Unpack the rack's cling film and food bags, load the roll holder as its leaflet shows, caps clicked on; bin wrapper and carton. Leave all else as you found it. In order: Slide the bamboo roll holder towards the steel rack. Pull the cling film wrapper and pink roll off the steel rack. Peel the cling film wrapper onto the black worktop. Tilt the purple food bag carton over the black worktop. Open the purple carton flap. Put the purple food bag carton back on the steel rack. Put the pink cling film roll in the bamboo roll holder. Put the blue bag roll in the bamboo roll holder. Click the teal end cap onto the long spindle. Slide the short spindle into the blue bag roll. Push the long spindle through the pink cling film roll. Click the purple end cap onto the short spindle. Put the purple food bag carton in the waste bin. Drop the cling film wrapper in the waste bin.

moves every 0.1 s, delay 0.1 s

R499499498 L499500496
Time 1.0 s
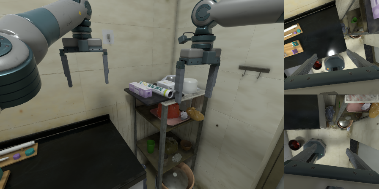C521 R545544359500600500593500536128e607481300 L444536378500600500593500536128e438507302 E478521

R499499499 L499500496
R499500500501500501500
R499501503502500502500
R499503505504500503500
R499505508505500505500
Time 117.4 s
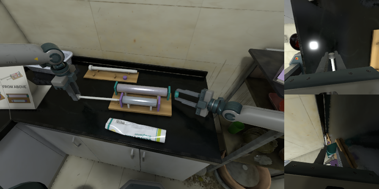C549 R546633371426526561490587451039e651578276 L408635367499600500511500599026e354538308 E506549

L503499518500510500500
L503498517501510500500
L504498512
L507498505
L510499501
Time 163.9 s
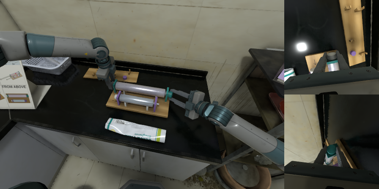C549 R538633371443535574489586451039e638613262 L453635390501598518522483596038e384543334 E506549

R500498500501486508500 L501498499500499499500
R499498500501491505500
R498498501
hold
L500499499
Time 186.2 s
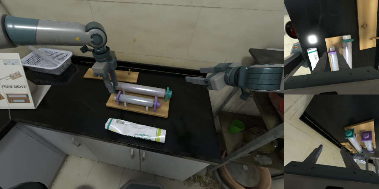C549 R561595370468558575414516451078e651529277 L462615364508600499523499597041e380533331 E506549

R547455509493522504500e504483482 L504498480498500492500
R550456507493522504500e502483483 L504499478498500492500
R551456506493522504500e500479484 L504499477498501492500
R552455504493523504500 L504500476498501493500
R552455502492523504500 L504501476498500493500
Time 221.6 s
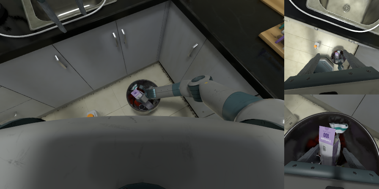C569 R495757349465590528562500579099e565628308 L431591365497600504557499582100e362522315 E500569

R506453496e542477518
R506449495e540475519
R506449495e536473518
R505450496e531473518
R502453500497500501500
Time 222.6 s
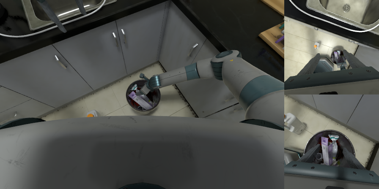C569 R495724351465591520563507578099e581606326 L431591365497600504557499582100e362522315 E500569

R482480527486503500500e464472523
R481477524487503500500e475486512
R485469509492501500500e495489507
R491461492498500500500
R502461477506498500500
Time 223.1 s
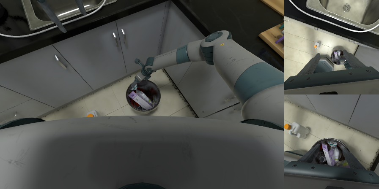C569 R488716361465594504565521573099e569595335 L431591365497600504557499582100e362522315 E500569

R510469468511498500500e540497494
R514476463514497501500e548516481
R518479459517497501500e552528470
R520479459519497501500
R515484470515498501500
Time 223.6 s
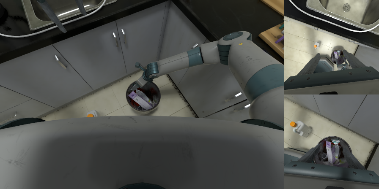C569 R491704349466592516563510577099e586595332 L431591365497600504557499582100e362522315 E500569

R508490484
hold
hold
hold
hold
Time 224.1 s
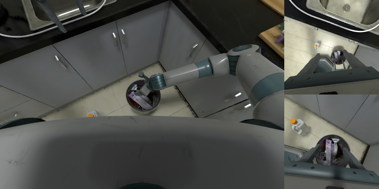C569 R495700341465589528561500579099e594601325 L431592365497600504557499582100e362522315 E500569

hold
hold
R500500499
hold
hold
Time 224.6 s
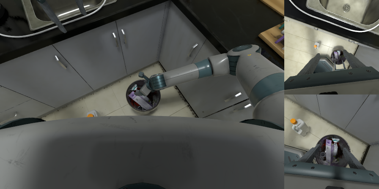C569 R495700341465589528561500579099e594601325 L431591365497600504557499582100e362522315 E500569

hold
R501499499
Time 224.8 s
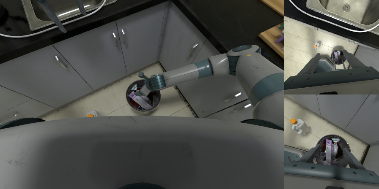C569 R495700341465589528561500579099e594601325 L431591365497600504557499582100e362522315 E500569

done
